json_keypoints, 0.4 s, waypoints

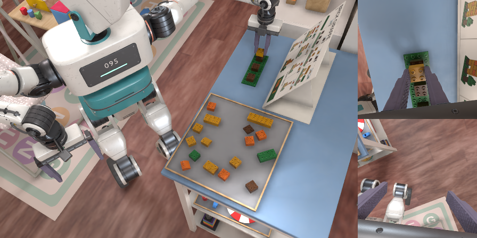R 369 -241 990, 0 0 -100, 0 -100 0, 128. L 176 632 822, 0 -1 -100, 83 56 0, 30. Camera 932 -99 1829, -53 20 -82, 50 86 -11
{"right": {"points": [369.3, -240.8, 1109.9, 369.4, -166.8, 990.0, 369.3, -314.8, 989.9]}, "left": {"points": [176.1, 632.8, 942.0, 197.2, 645.9, 821.9, 155.6, 617.8, 822.0]}}

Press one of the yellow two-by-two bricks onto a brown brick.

{"right": {"points": [369.4, -240.7, 1110.0, 369.6, -166.7, 990.0, 369.5, -314.7, 990.0]}, "left": {"points": [174.8, 634.9, 935.3, 192.1, 646.1, 815.4, 158.6, 623.8, 815.3]}}
